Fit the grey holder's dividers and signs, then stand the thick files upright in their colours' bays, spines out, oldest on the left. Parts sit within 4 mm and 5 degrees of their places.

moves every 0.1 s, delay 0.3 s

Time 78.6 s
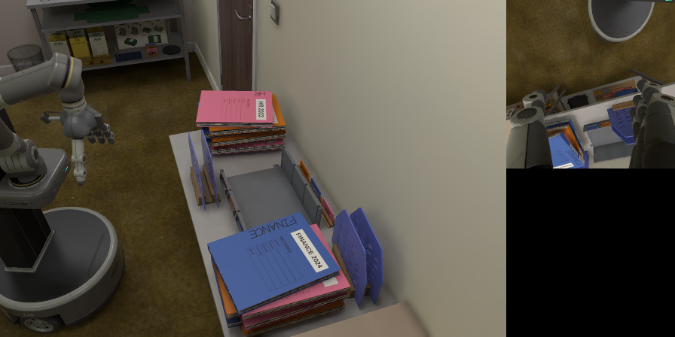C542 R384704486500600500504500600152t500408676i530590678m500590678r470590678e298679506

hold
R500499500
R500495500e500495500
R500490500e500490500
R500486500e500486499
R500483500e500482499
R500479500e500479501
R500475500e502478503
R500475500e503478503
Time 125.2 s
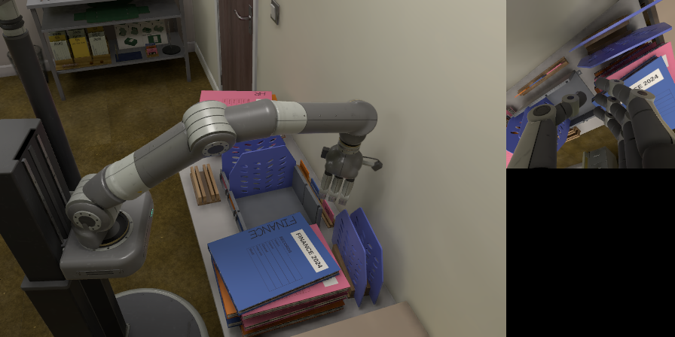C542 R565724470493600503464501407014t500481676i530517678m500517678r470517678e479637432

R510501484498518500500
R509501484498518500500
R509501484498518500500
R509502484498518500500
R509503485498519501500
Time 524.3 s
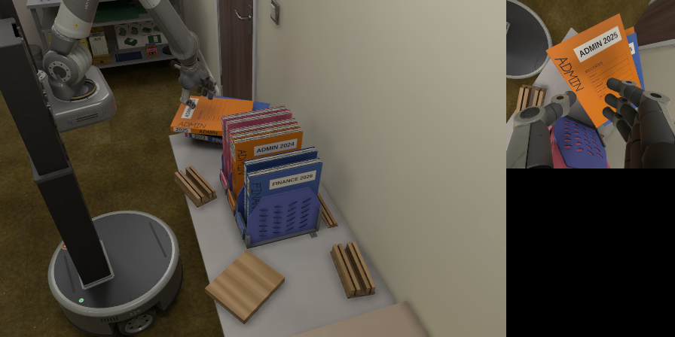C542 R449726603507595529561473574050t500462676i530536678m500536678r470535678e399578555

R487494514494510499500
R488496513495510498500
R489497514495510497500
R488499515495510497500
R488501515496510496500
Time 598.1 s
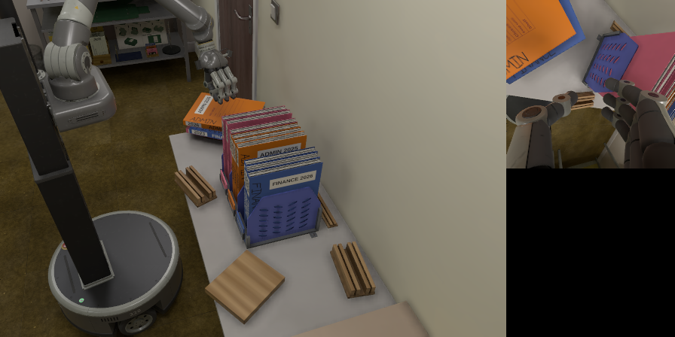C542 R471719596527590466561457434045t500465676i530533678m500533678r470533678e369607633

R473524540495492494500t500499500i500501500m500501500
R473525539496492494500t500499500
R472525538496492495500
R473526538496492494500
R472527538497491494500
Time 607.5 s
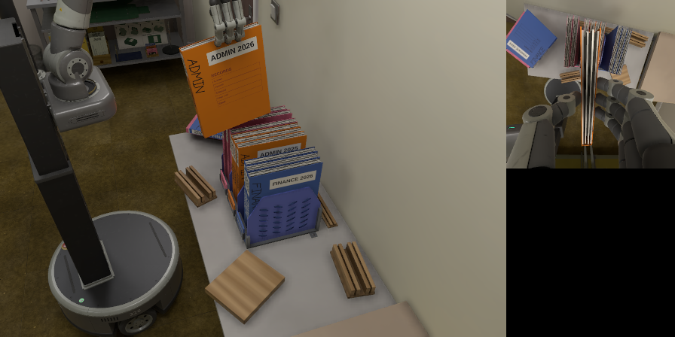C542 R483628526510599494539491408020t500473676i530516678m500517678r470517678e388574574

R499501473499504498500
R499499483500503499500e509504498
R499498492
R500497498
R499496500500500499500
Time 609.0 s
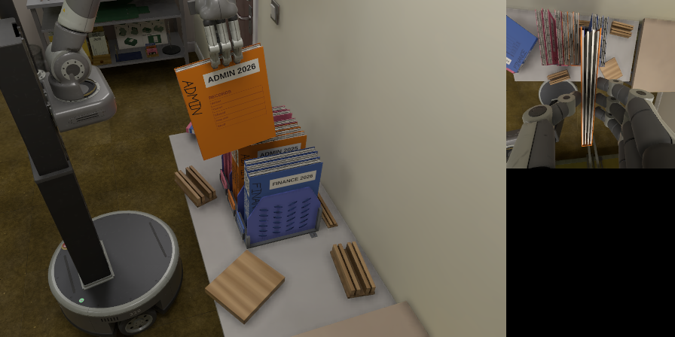C542 R483631504513599492528488405020t500473676i530516678m500517678r470517678e397577569

R499497500
R499498500t500521492i500489495m500491496r500491497
Rt500522491i500488495m500490496
Rt500523491i500487495m500489496r500490497
R499497501
hold
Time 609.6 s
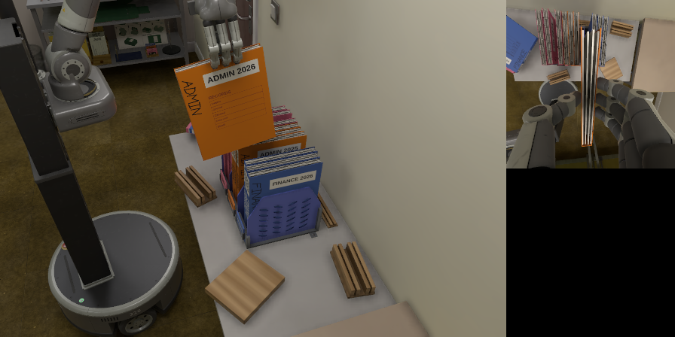C542 R483631504513599492528488405020t500473676i530516678m500516678r470517677e396577569

hold
hold
R502505500500501501500
R507515501500501502500
R512522503
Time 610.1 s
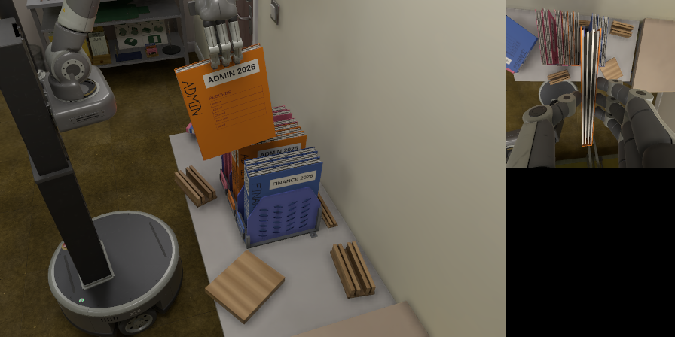C542 R483631504513599492528488405020t500473676i530516678m500516678r470517678e396577569

R513525506
R513528509
R513529511
R511523509
R508514506
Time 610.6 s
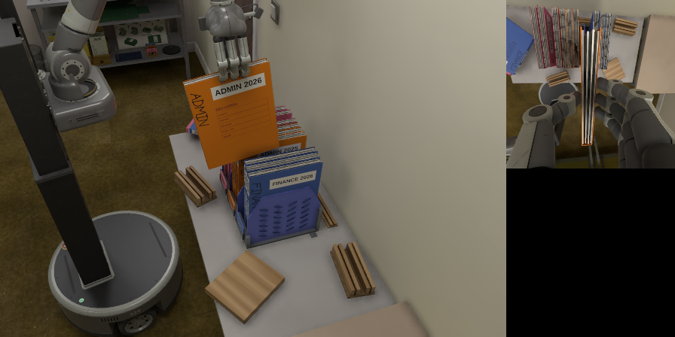C542 R488643505510599492528489405020t500473676i530515678m500516678r470517678e402581571

R503505503
hold
R499496501
hold
hold
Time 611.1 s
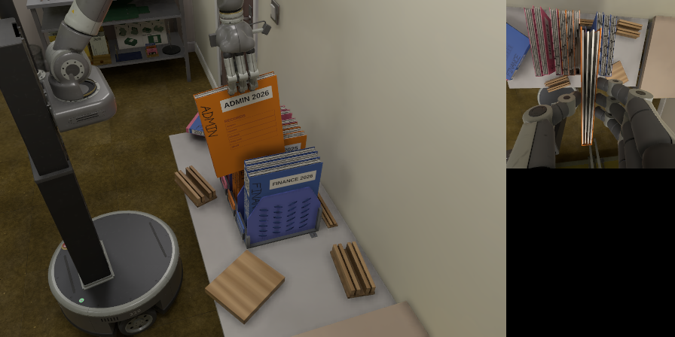C542 R493654509510599491528489405020t500473676i530515678m500516678r470517678e407584574

R502501502501501500500
R505506503501501501500
R509513503
R511520504
R515528505e518516506
R519535506e522520506
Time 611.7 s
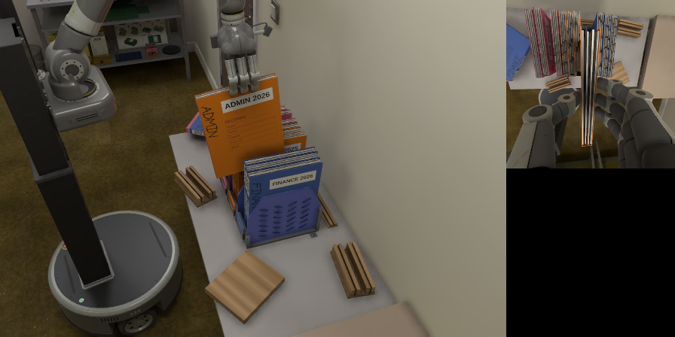C542 R494656509510599492527490404020t500473676i530515678m500516678r470517678e409585574

R522540507e522520504
R521540506e521520503
R519538506e519520502
R516534505e517519500
R512527503e513515500
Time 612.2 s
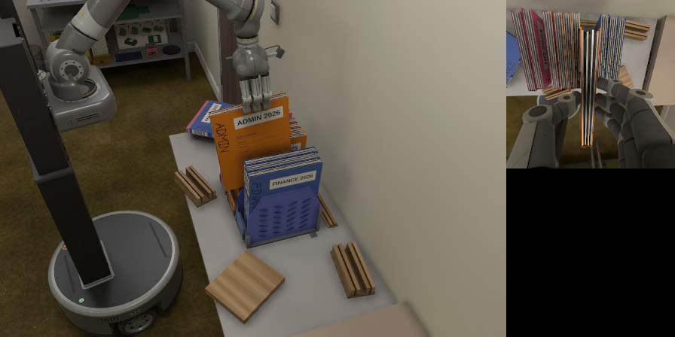C542 R504675512508599492527490404020t500473676i530515679m500516678r470517678e420595577

R508520501e509510499
R505516501e506507499
R502516501500500498500e505506502
R497518500500500498500e502503503
R494519499500500497500e500500502
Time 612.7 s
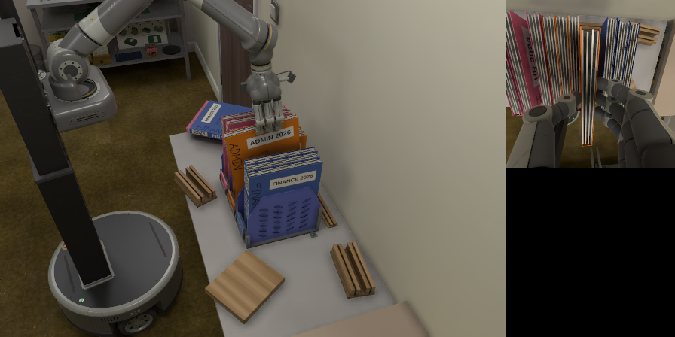C542 R513695514509599492527490404020t500473676i530515678m500516678r470517678e429606578

R493517499e499500502
R494513499500500498500e500500501
R496507500e500499501
Re499498500
R498497500
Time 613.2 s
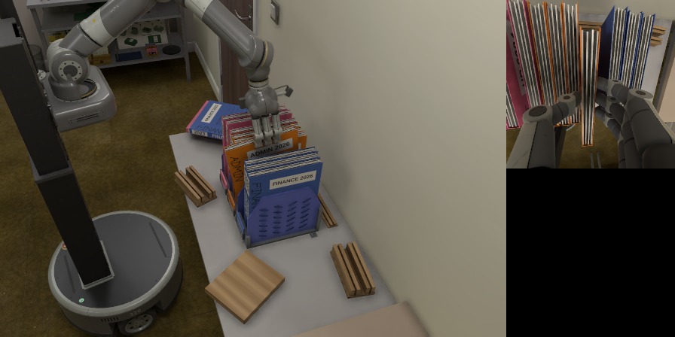C542 R512707514512599492527489404020t500473676i530515678m500516678r470517678e431608579

hold
hold
R499497500500500499500
R499497499
R499498499
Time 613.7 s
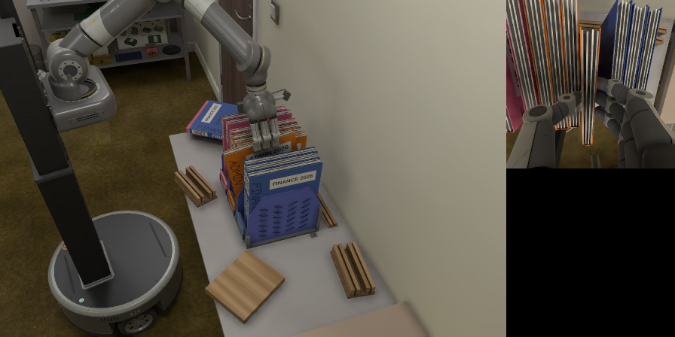C542 R511709514513599492527489404020t500473676i530515678m500516678r470517678e431608579

R499499500
R499499500
R500502500t500517494i500490496m500492497r500493498
Rt500506498i500497499m500497499r500497499
Rt500499500i500501500m500501500r500501500
Rt500498500i500502500m500502500r500502500
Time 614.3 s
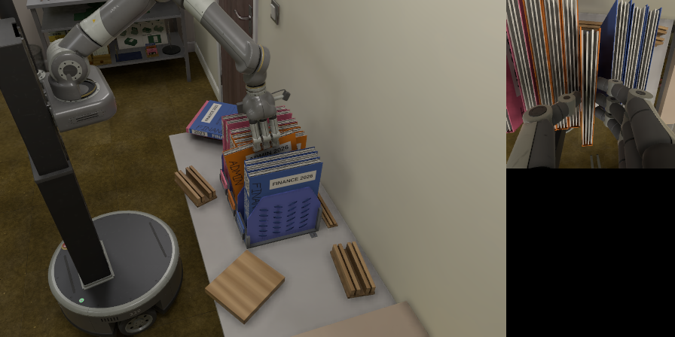C542 R511709513513599492526489404019t500473676i530515678m500516678r470517678e431608579

Rt500497500i500503500m500503500r500503500
R499502500t500495500i500503499m500504499r500504499
Rt500495500i500509499m500507500r500506500
Rt500495500i500507499m500506500r500505500
Rt500495500i500505500
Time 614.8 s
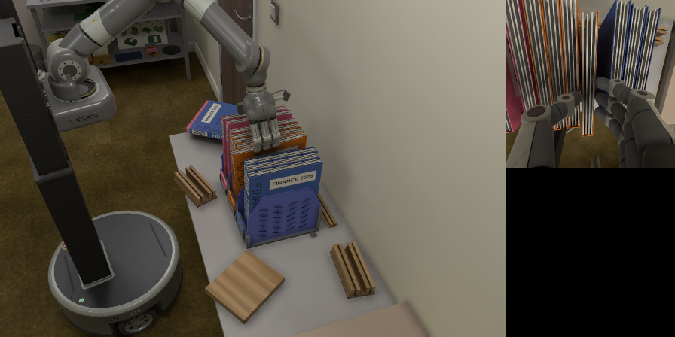C542 R511709513513599492527489404024t500472676i530519679m500519678r470520678e431608579

R499500502
R499498502t500496501
Rt500499501
Rt500504500
Rt500506500
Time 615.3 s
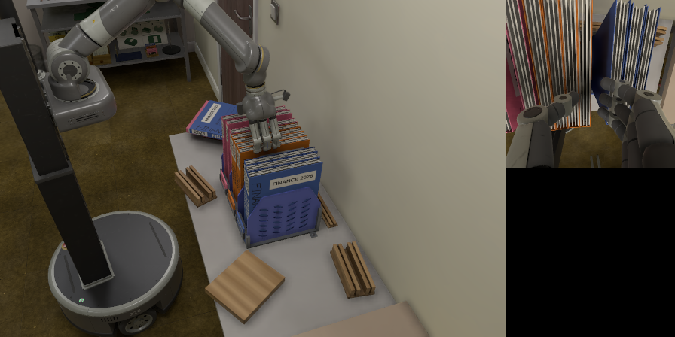C542 R511709513514599492526489404036t500467675i530526678m500526678r470526678e431608579

R500500501
hold
hold
hold
hold
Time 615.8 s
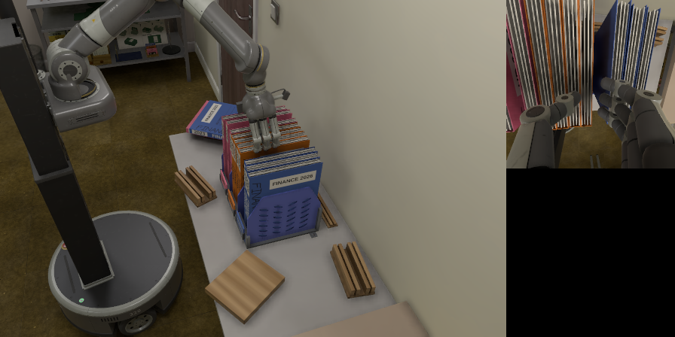C542 R511709514514599492527489404032t500471676i530526678m500526678r470526678e430608579

hold
hold
hold
hold
hold
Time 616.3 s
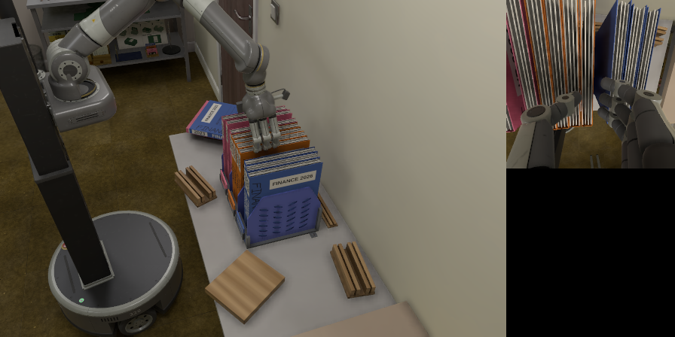C542 R511709514514599492527489404031t500471676i530526678m500526678r470526678e430608579

hold
hold
hold
hold
hold
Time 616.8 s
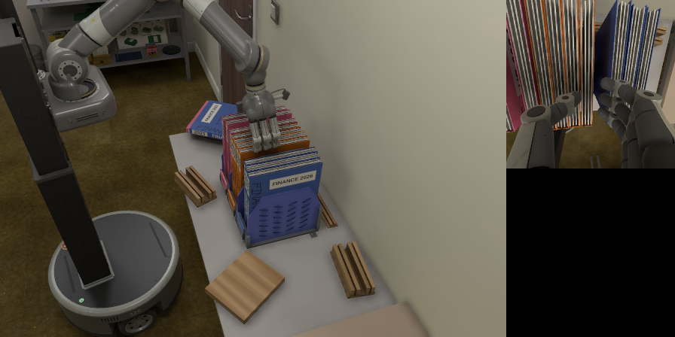C542 R511709514514599492527489404031t500471676i530526678m500526678r470526678e430608579

hold
hold
hold
hold
hold
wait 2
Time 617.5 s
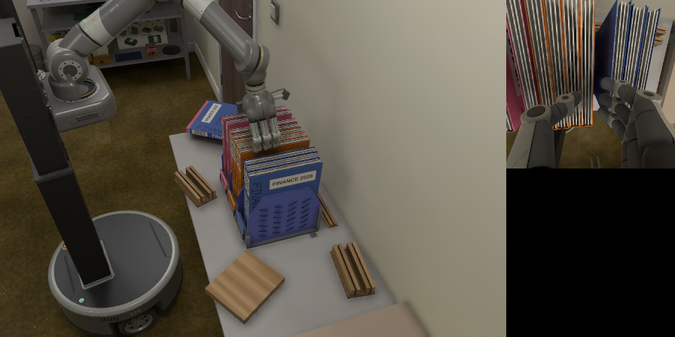C542 R511709514514599492527489404031t500471676i530526678m500526678r470526678e430608579

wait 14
R499490503499496500500t500499500i500502500m500502500r500502500
R498481507497492499500t500498500r500503500
R495479515495488499500i500502500m500502500
R494483522494484499500t500498500i500502500
R493487527494483499500i500501500m500501500
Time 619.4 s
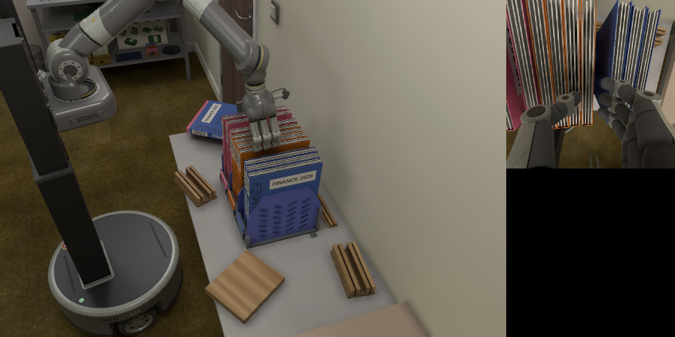C542 R511707514514599492529488405032t500471676i530526678m500526678r470526678e429607580

R492491530494483499500i500501500m500502500r500501500
R491494533494483498500t500499500i500501500
R490496534493483498500t500499500r500501500
R490498535493483498500i500501500r500501500
R490500535494483498500t500499500i500501500r500501500
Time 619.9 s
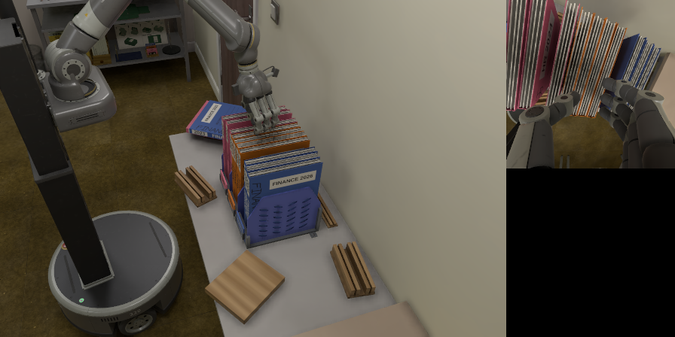C542 R508699526520597486554477419036t500469676i530529678m500529678r470529678e417596587

R490502534494483497500
R490504533494483497500t500499500i500501500m500501500r500501500
R490505533494483497500e478492509
R491507532494483497500t500498500i500501500m500501500r500501500e481493506
R492509531495483498500i500501500m500501500r500501500e485493500
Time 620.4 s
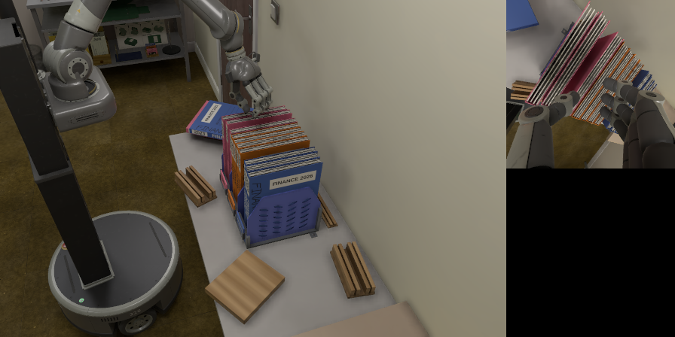C542 R502698545531594483576465445039t500468676i530530678m500530678r470530678e401588594

R493510529496483498500i500501500m500501500r500501500
R493512527496483498500
R493513526496482499500t500499500i500501500m500501500r500501500
R494515525497482499500
R495517523498482500500t500499500i500502500m500502500r500502500
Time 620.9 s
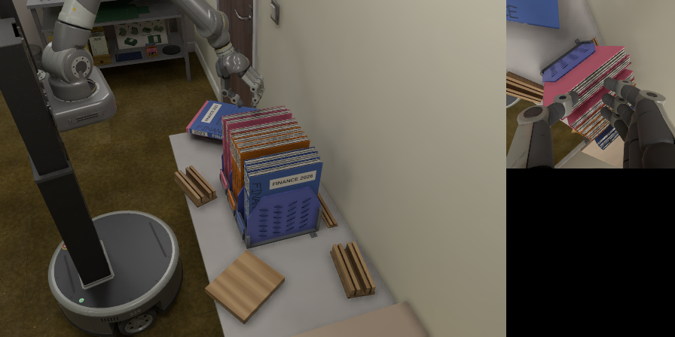C542 R498702563541590485587456477042t500466676i530531678m500531678r470531678e391583595

R495518522498482501500
R495519521498482501500t500499500
R494521520499482502500
R494523518499482502500t500498500i500501500m500501500r500501500
R493524516500482503500
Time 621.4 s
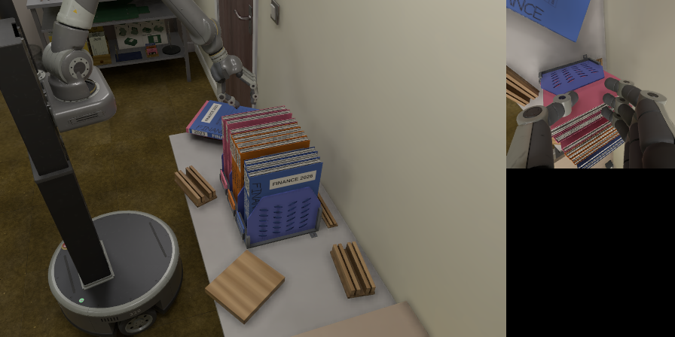C542 R494711577546589494589455511044t500465676i530533678m500533679r470533678e392581589

R492524515501482504500i500501500r500501500e524505471
R492523512503483503500e524506469
R492522510503485503500e523508467
R491522508504486503500t500499500i500501500m500501500r500501500e523510464
R491521506505487503500e523512461
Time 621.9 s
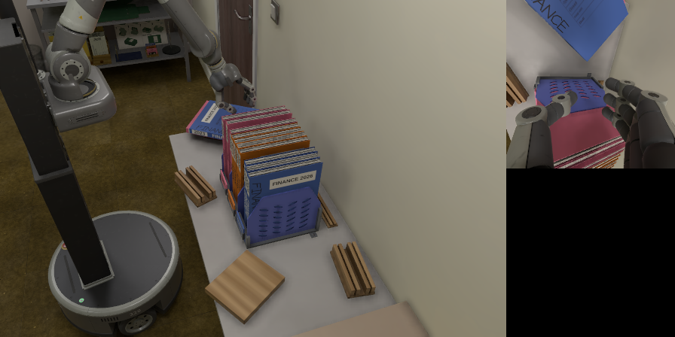C542 R491724587541591507581460542047t500464676i530534678m500534679r470534678e403582577

R491520505505488503500e522514458
R492519503505489502500
R491518502505489501500
R491517502506490500500
R491518502507490500500
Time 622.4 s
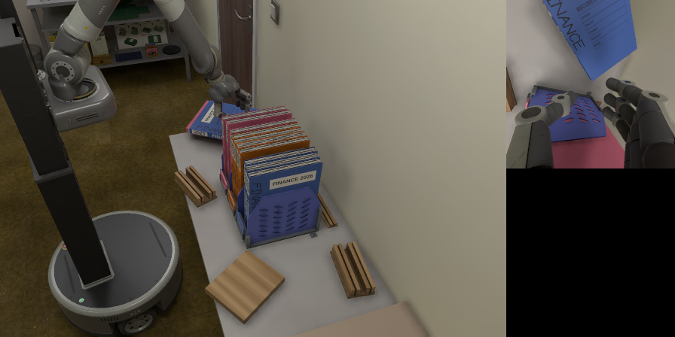C542 R485736592533592523570460560048t500463676i530535678m500535679r470535678e415588558

R490519501508490499500
R490520502508490498500
R489522502509490497500
R488524503510490496500
R488525503510491495500
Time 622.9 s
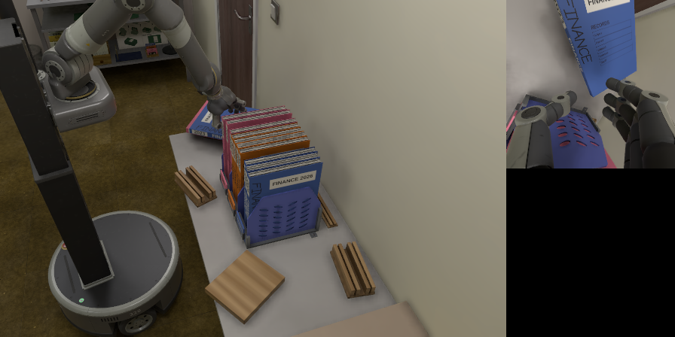C542 R480746594526588539556453568049t500463676i530535678m500535679r470535678e425601531

R488526505510492494500
R488526507511492493500
R489527509511492493500
R490527512510493493500
R491528514510493493500
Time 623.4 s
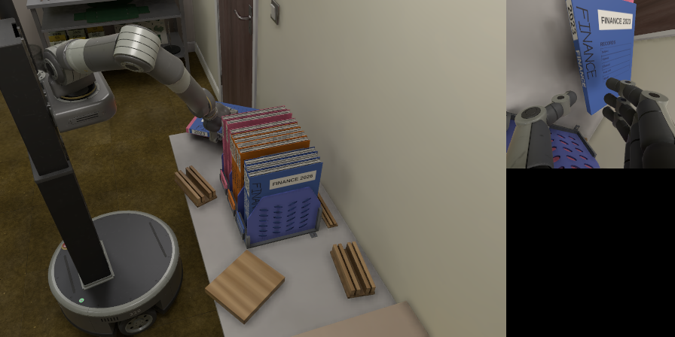C542 R474759597524578558539437567049t500463676i530535678m500535679r470535678e427630500

R495524513509494494500
R499518510506496496500
R500510507503498498500
R500504504
R500501501
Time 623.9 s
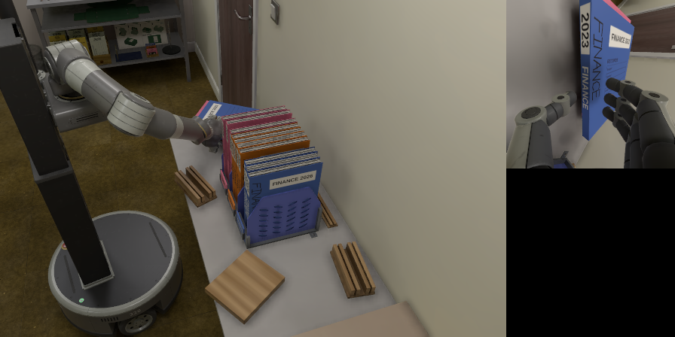C542 R470773603524562575521421558049t500463676i530535678m500535679r470535678e420667483

hold
hold
hold
R502505505
R504511510
R505510513
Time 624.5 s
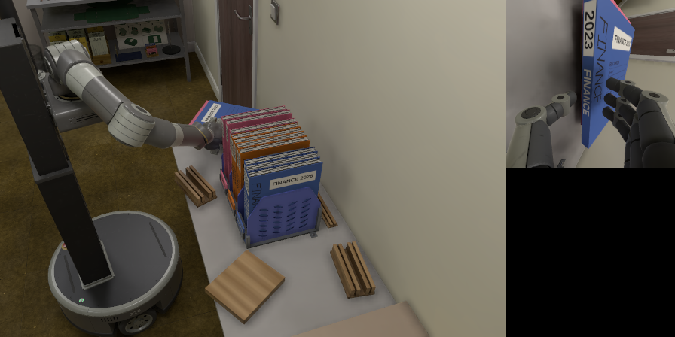C542 R470776605524559577518419556049t500463676i530535678m500535679r470535678e419673483

R505505513
R504502513
R503501511
R502500507
hold
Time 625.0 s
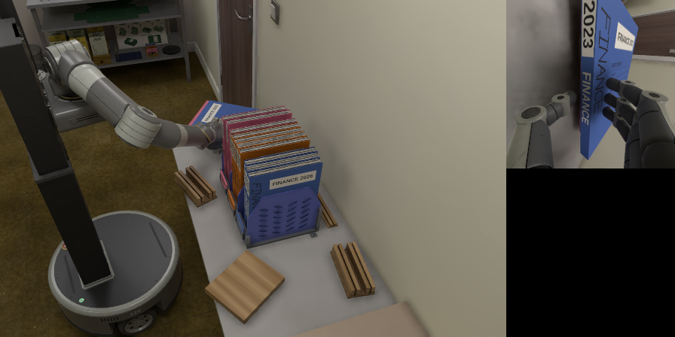C542 R472780611524559577518419556049t500463676i530535678m500535679r470535678e423677487

hold
Rt500505500i500495500m500495500r500495500
Rt500513500i500487500m500487500r500487500
Ri500487500m500487500r500487500
Rt500502500i500492500m500492500r500492500
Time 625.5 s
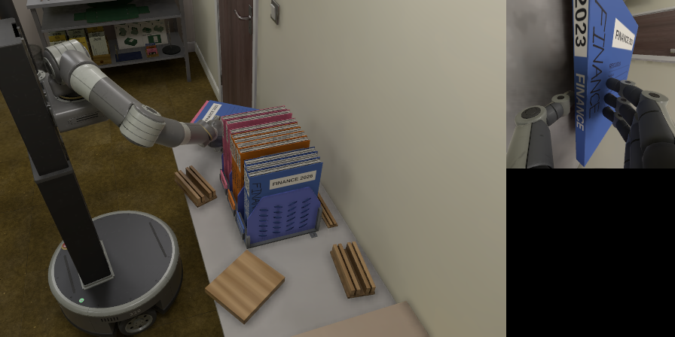C542 R473780614524559577518419556049t500463676i530535678m500535679r470535678e425678489

Rt500506497i500499498m500499498r500499498
R500500501500500500500t500512495i500498497m500497497r500497497
Rt500517494i500496497m500495497r500495497
Ri500494498m500494498
Ri500493499m500493498r500493498
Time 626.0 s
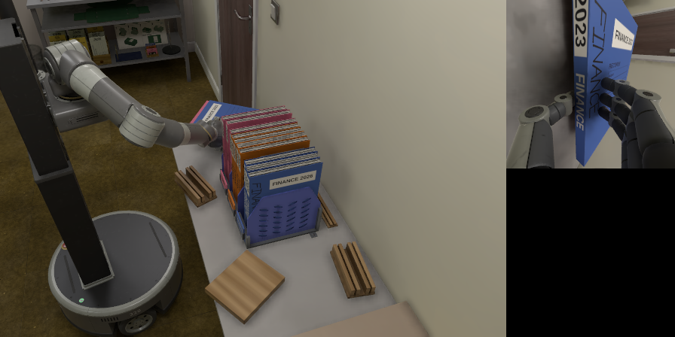C542 R473780614524559577518419556036t500467676i530527678m500527679r470527679e425678489

hold
hold
Rm500493498
R500499499
R500498498
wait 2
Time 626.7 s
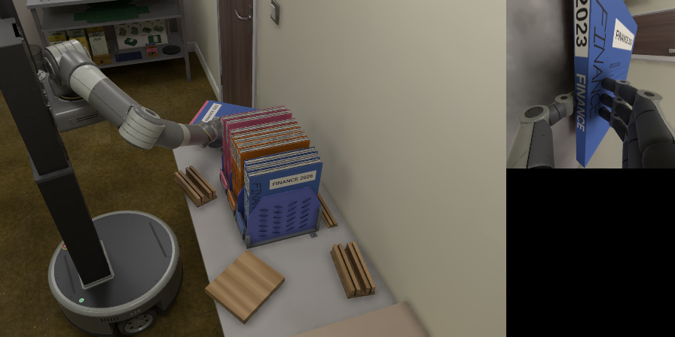C542 R473780614524558578518419555034t500469675i530527678m500527678r470527678e424679489

R500499499
hold
R499499497
R496498488
R491498478
R488497471
R487494470
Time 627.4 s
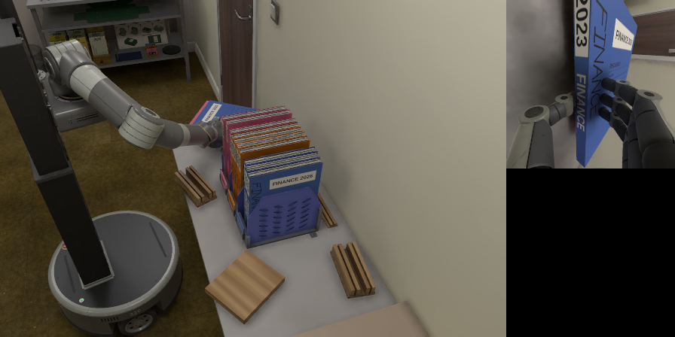C542 R473780614524558578518419555034t500470675i530527678m500527678r470527678e424679489

R490481477495500502500
R493466485491499503500
R497458496490499503500i500494498
R500458505490500503500t500512497i500494498
R502459509490500503500t500512497i500493498m500494499r500494499
